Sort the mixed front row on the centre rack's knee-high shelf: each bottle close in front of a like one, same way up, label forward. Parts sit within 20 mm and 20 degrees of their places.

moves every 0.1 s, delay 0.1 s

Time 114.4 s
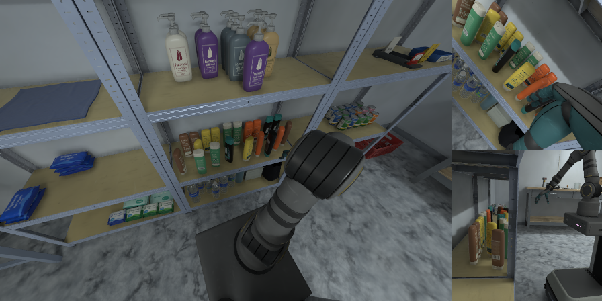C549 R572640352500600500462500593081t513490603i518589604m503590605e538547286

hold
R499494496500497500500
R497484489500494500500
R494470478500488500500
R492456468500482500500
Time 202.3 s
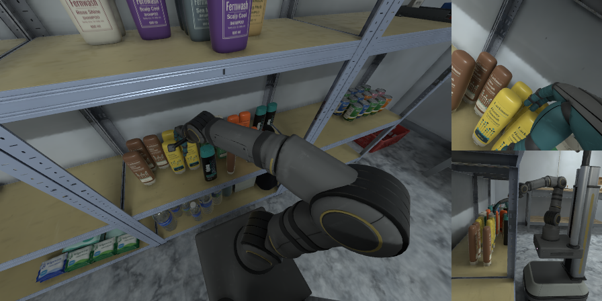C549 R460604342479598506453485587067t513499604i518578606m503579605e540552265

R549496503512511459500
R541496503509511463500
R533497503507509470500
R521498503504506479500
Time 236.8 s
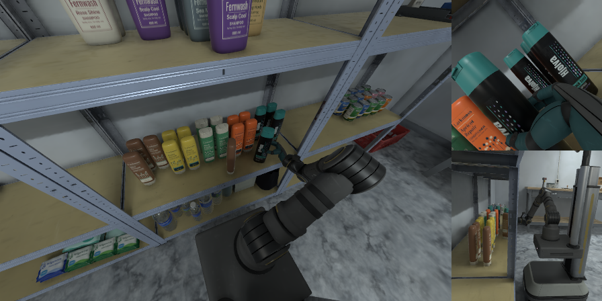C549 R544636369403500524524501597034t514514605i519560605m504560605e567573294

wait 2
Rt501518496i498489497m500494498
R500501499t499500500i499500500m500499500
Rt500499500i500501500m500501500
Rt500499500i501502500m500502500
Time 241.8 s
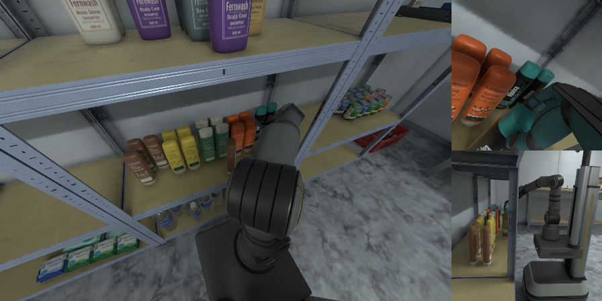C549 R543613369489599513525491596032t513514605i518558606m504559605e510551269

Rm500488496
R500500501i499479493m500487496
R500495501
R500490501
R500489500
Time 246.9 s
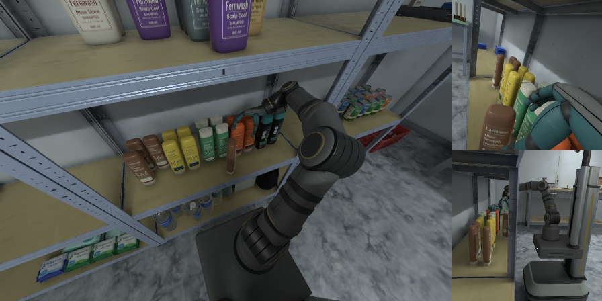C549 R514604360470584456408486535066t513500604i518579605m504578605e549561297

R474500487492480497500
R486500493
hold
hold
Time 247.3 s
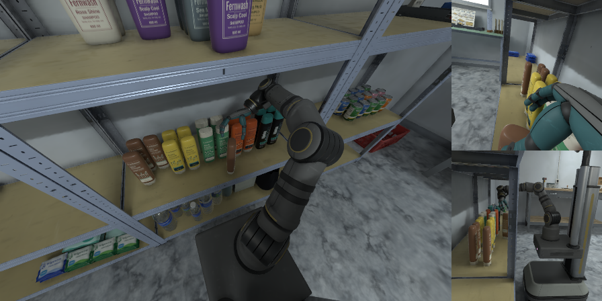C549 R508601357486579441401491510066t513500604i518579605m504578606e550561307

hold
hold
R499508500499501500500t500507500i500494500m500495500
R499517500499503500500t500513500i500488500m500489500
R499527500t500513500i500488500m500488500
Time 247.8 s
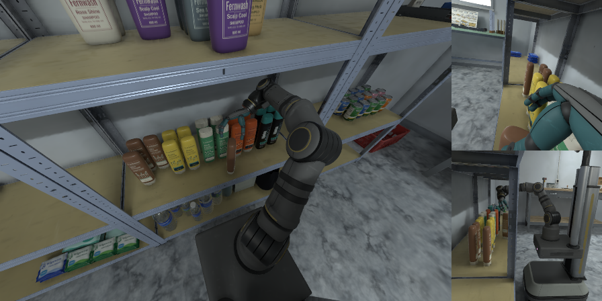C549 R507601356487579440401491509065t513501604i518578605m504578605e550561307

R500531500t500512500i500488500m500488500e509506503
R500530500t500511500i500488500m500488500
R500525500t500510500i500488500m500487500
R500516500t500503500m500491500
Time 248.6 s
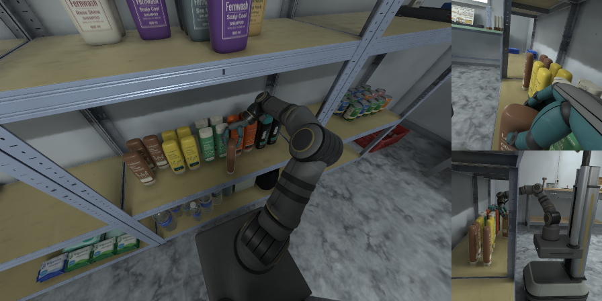C549 R504617354485579440401491513030t514517605i518559605m504560606e549567306

R500501501t501531488i499479493m500488496
R500495501
R500490501t500530489
R500490500
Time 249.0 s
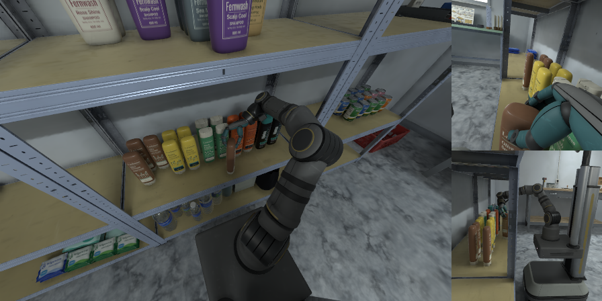C549 R504617354485579440401491513029t514519604i517559605m504560605e549567306

R500491500
R500495500
hold
hold
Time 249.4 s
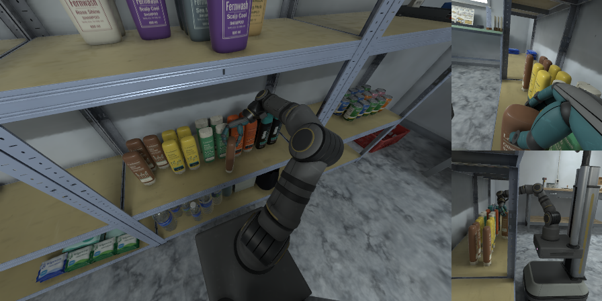C549 R507611356486579440401491512029t512518604i516559605m503560605e552563308

hold
R489496497500504500500
R477493492500508500500
R460490486500513499500
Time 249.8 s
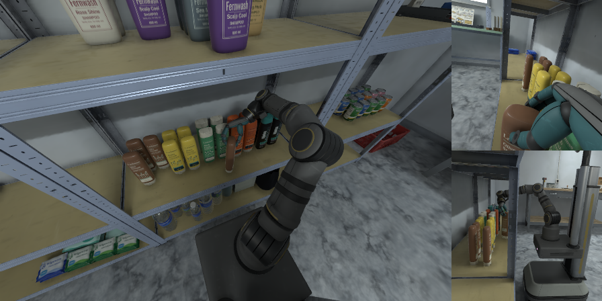C549 R507611356485579440401491513029t512518604i516559605m503560605e552563308

R448489481500517499500
R439489478500520499500
R435490477500522500500
R432492477500523500500
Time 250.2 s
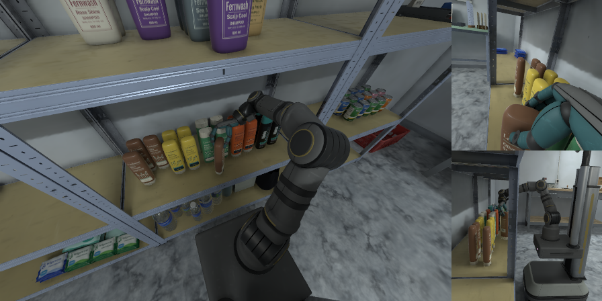C549 R493608351477579443404492528029t512518604i516559605m503560605e546555300

R432494478500523499500
R431496478499523499500
R431497479499524499500
R432498479500524500500
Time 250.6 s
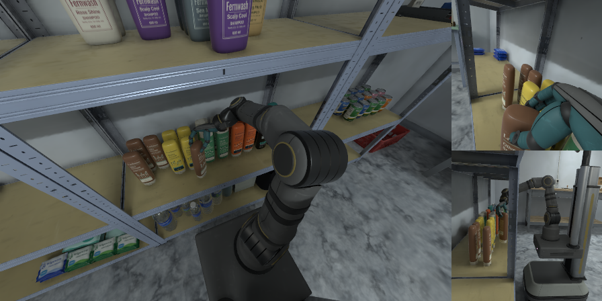C549 R471605345465579450413493549029t512518604i516559605m503560605e532548286

R433499479500525500500e431507438
R436500480500526500500e440514439
R440502484500527500500e452518444
R447504492500527500500
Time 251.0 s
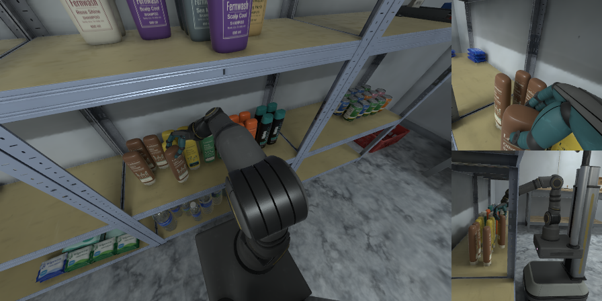C549 R450605339454579460429494570029t511518604i516559605m503560605e512548269

R455507501500526500500
R463508512500524500500
R470509521500521500500e477511497
R476508527500518500500e476510506
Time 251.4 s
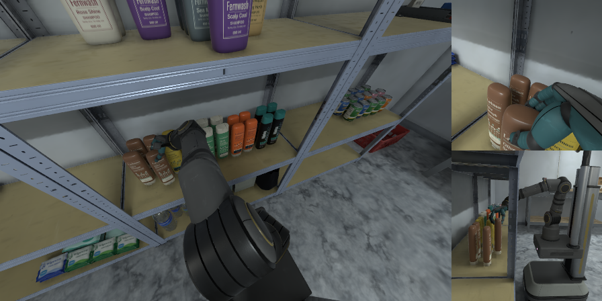C549 R432611336445580474451495587029t511518604i516559605m503560605e498556256

R481508529500515500500e476510510
R488508522t504531488e483507509
R494508514e490505507
R498507506e495502504
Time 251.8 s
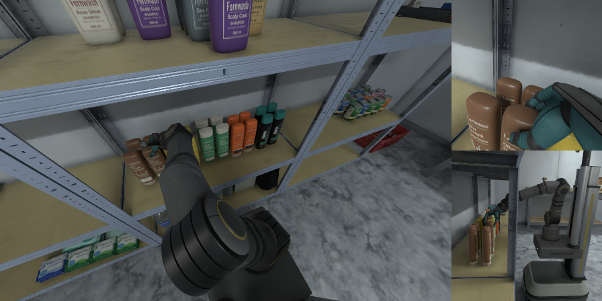C549 R428611346442580483466495594029t511518604i516559605m503560605e495556260

R500506502
R500504501
hold
hold
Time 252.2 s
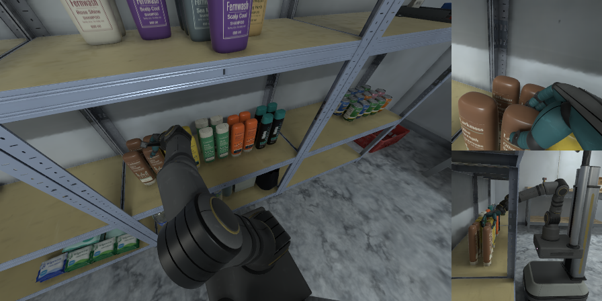C549 R424616346442580485468495595029t512518604i516559605m503560605e490560259

hold
hold
Re512492508
Re524485517
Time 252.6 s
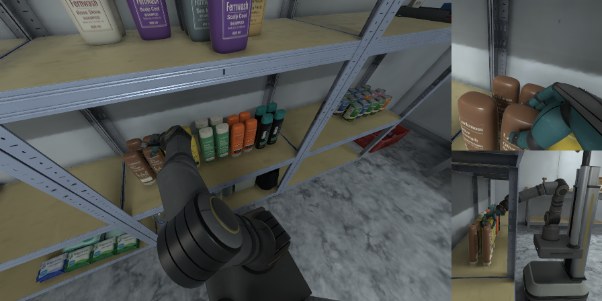C549 R424617346442580485468495595029t512518604i516559605m503560605e489560259

Re533481524
Re535482527
R500501500500500500500e533485527
Re529489525
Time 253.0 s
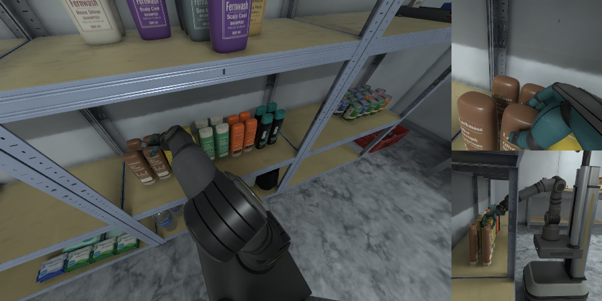C549 R424617346442580485469495595029t513518604i517559605m503560605e497555265

Re525492521
Rt502524493i500484496m500491498e520495517
R500501499t500508498i500495499m500497499
Rt500499500i500501500m500501500
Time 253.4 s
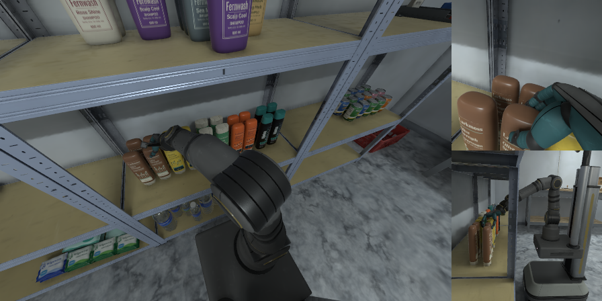C549 R424617346441580485469495595029t513518604i517559605m503560605e506552272

R500502498t500499500i500501500m500501500
R500500498t500499500i500502500m500502500
R500492498t500498500i500502500m500502500
R500483499t500494500i500506500m500506500
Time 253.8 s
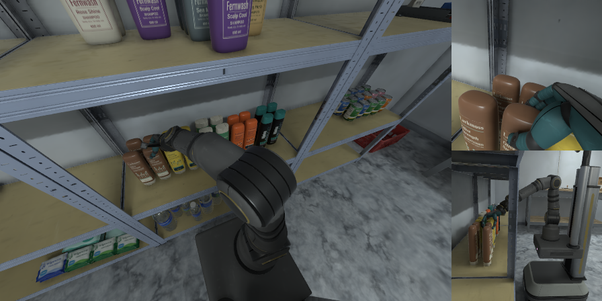C549 R424617345441580485469495595034t513516604i517561605m503562605e508551273

R500474500t500489500i500511500m500511500
R501470499t500488500i501514500m500514500e520496504
R502472493498498501500i501510500m500509500e535496517
R504476486497495501500i501504500e544498525
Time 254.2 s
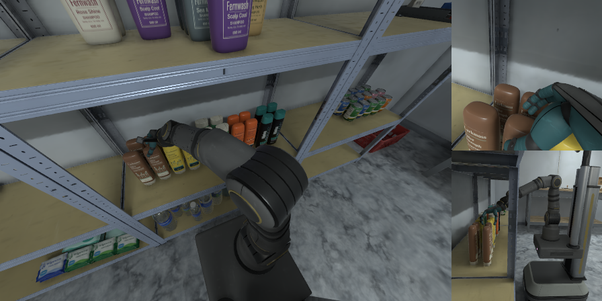C549 R424609345442580485468495595056t513505605i517573605m503574606e511551273

R507483473495492501500
R512487458494489499500
R519489445495489495500
R525487437498492491500
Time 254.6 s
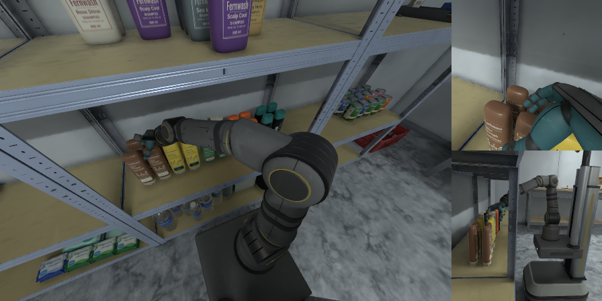C549 R429601337443578475460500592061t513502604i518575605m503576605e529547282

R528487435502497487500t500501500e550508492
R529485438506502485500e549513507
R526485449508506486500e541516524
R522486462509509489500e528516533
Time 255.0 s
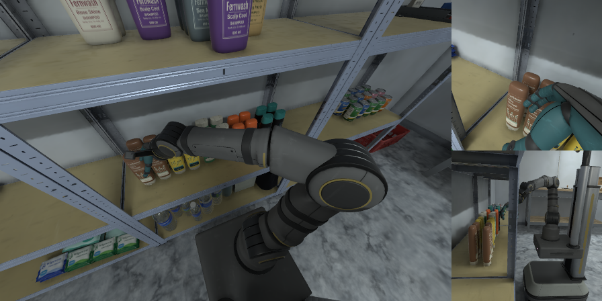C549 R434601315454585474457504590060t513503604i518575605m503576605e541552278

R515489477508508493500e514513530
R508494487e505508520
hold
hold
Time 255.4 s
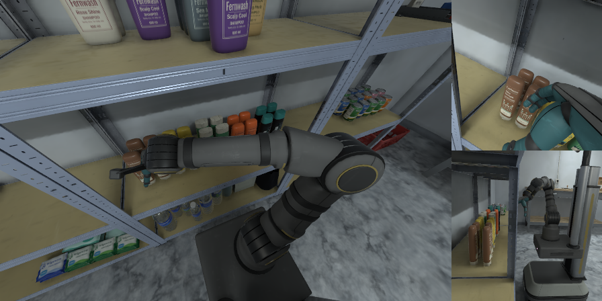C549 R439598308459590485464500593060t513503604i518575605m503576605e548557286

hold
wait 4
R501500501
hold
hold
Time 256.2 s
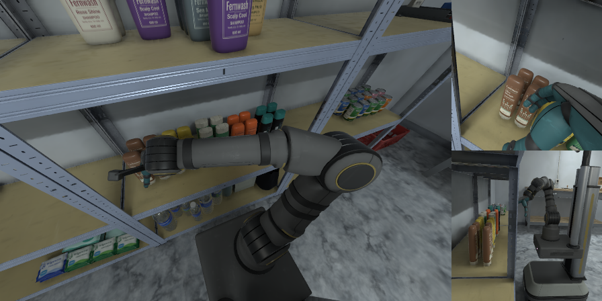C549 R439598308460590485465500593060t513503604i518575605m503576605e548557287

hold
hold
hold
hold
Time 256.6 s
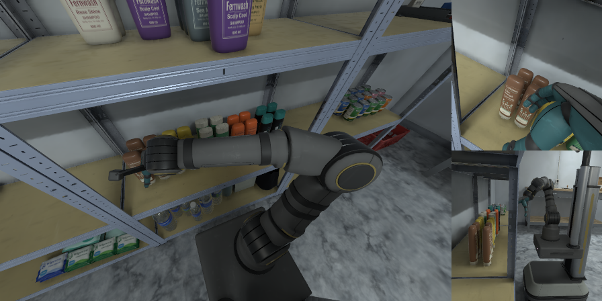C549 R439598308460590485464500593060t513503604i518575605m503576605e548557287

hold
hold
hold
hold
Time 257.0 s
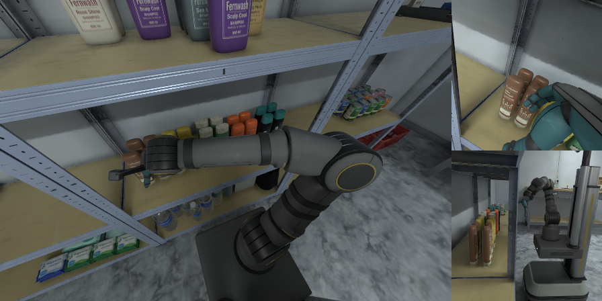C549 R439598308460590485464500593060t513503604i518575605m503576605e548557287

done
